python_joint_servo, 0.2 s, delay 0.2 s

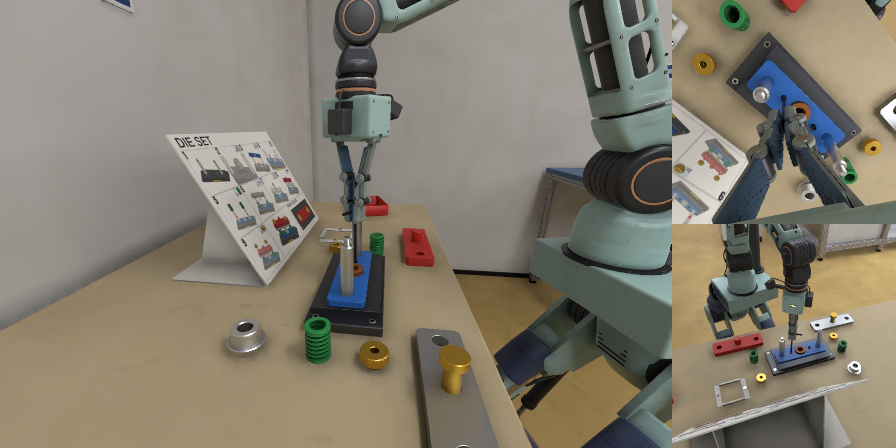R joints 16 17 14 97 -4 66 133, 497 -35 134, 0 0 -100, -72 70 0, 4. Torso joints 253. Base. Camera 565 467 272, -7 -95 -30, -100 7 -1
arm.servo_j([0.277, 0.290, 0.244, 1.701, -0.073, 1.160, 2.326])
arm.gripper.move(0.004)
torso.move(0.253)
base.move(0.000, 0.000, 0.000)

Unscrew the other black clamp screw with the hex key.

arm.servo_j([0.278, 0.292, 0.242, 1.720, -0.072, 1.132, 2.325])
arm.gripper.move(0.000)
